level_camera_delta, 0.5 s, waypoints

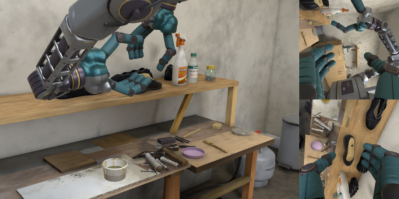R 0 157 1431, -27 95 18, -80 -32 50, 103, tips 0 -67 232, 37 64 235, 0 64 235, -37 65 234. L -39 132 1152, 78 -16 61, -7 -98 -16, 116, tips 0 74 232, 37 -71 234, 0 -71 235, -37 -70 234. Camera 587, 1 23 97, 100 -3 0

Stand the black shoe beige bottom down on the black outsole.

R529453466499500498501t500499500i500500500m500500500 L500500500500500500501t500500501i500500500m500499500r500500500
